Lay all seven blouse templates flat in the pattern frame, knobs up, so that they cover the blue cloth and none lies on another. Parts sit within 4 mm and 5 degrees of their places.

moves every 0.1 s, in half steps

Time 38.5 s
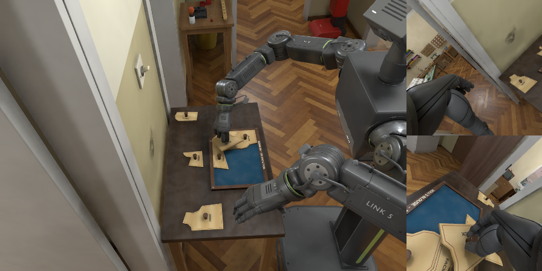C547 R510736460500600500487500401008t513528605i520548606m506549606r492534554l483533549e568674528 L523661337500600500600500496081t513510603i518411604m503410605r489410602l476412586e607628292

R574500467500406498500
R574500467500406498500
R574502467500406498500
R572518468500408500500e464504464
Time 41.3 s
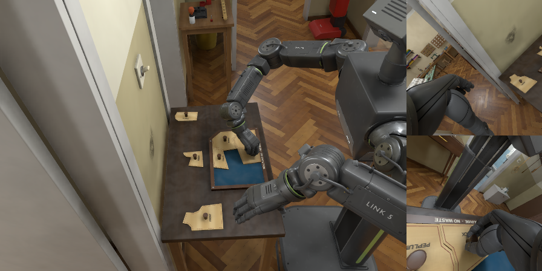C547 R533748452498600499577501436009t512527605i520548606m506549606r492534554l483533549e558676518 L523661336500600500600500496081t513510603i518411604m503410605r489410602l476412586e607628292

Rt500499500m500501500
Rt500498500i500502500m500502500
R500498500t500498500i500503500m500503500
R502494500t500497500i500503500m500503500
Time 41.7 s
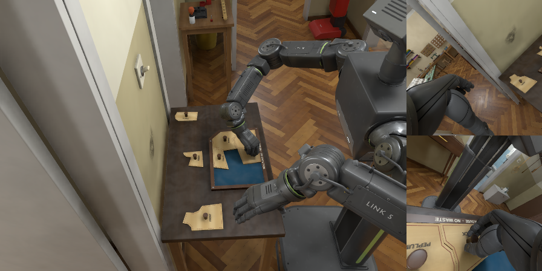C547 R533748452498600499577501436014t513525605i520550606m506552606r492534554l483533549e558677517 L523661336500600500600500496081t513510603i518411604m503410605r489410602l476412586e607628292

R502482500t500493499i500509499m500509499r500500501l500500501
R502472501t500490499i500512500m500511499
R500464502500502500500t500493499i500510500
R496464507500506498500e496470507
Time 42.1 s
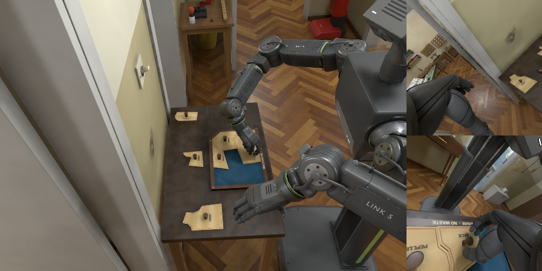C547 R533743452497600499577501436034t512516604i520562606m506563605r492534555l482533550e558675518 L523661336500600500600500496081t513510603i518411604m503410605r489410602l476412586e607628292

R474474527501526496500m499501500e501466514
R450486547501550496500e514472525
R427496570501572498500
R413500581501586498500
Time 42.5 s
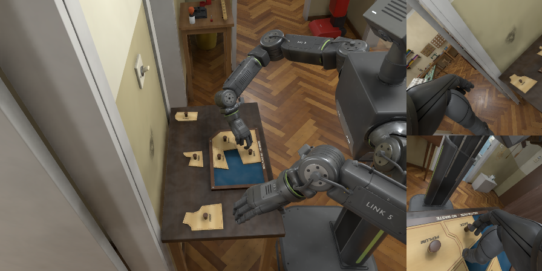C547 R523741460500600500554500416035t512516604i520563605m505563605r492534555l482533550e560670522 L523661336500600500600500496081t513510603i518411604m503410605r489410602l476412586e607628292

R407500589500592498500
R405500589500594500500
R403500590500594502500
R403498590500596502500
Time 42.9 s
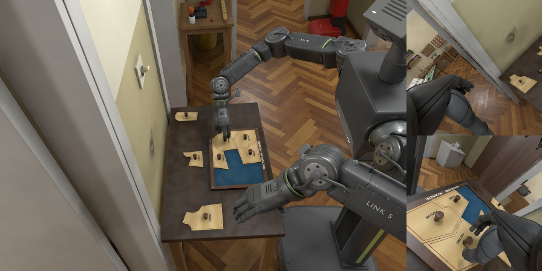C547 R506741476501600500500500400035t512516604i520563605m505563605r492534555l482533550e565671527 L523661337500600500600500496081t513510603i518411604m503410605r489410602l476412586e607628292

R403498590500596502500
R405498589500596502500e503490505
R404500588502594501500
R404500588502594501500
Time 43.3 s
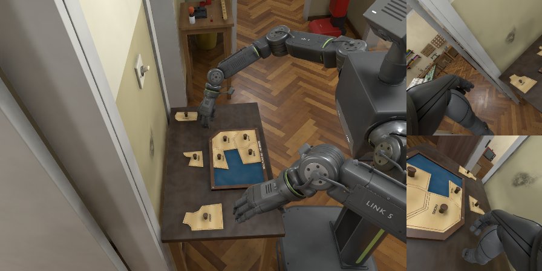C547 R489741491501600500446500416035t512516604i520563605m505563605r492534555l482533550e567669528 L523661337500600500600500496081t513510603i518411604m503410605r489410602l476412586e607628292

R404500588500594502500
R404500588500596502500
R404500588500594502500
R407502583502590501500e445490446
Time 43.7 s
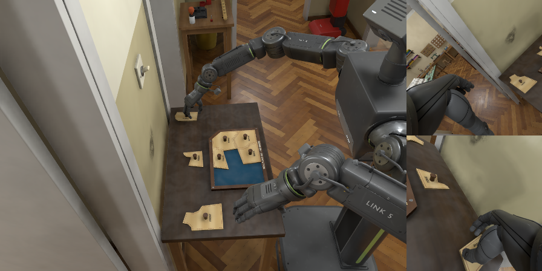C547 R473741506501600499409501458035t512516604i520563605m505563605r492534555l482533550e562669524 L523661337500600500600500496081t513510603i518411604m503410605r489410602l476412586e607628292

R426508566502572501500
R447510544503550503500
R473510523503528503500
hold
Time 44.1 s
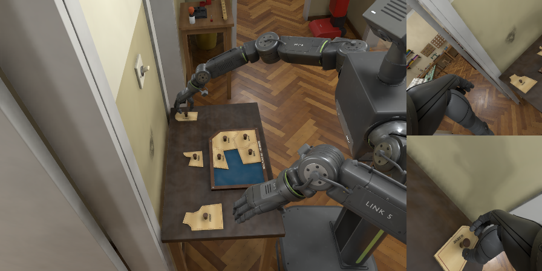C547 R464743514500600499401500486035t512516604i520563605m505563605r492534555l482533550e555669516 L522661337500600500600500496081t513510603i518411604m503410605r489410602l476412586e607628292

hold
hold
hold
hold
hold
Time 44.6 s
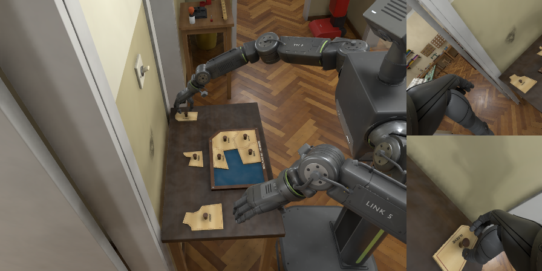C547 R463743514500600500401500487035t512516604i520563605m505563605r492534555l482533550e554669516 L523661337500600500600500496081t513510603i518411604m503410605r489410602l476412586e607628292

R504512499t500505500i500494500m500495500
R503526497
R503534497i500494500m500495500
R502532500t500503500i500494500m500495500
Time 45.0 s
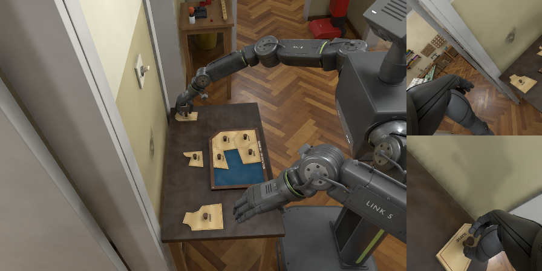C547 R463748514500600500401500487024t513520604i520556606m505558605r492534555l482533550e554672514 L523661337500600500600500496081t513510603i518411604m503410605r489410602l476412586e607628292

R502520500t500503500i500494500m500495500
Rt500503500i500494500m500495500
Rt500503500i500494500m500495500
Rt500504500i500494500m500495500
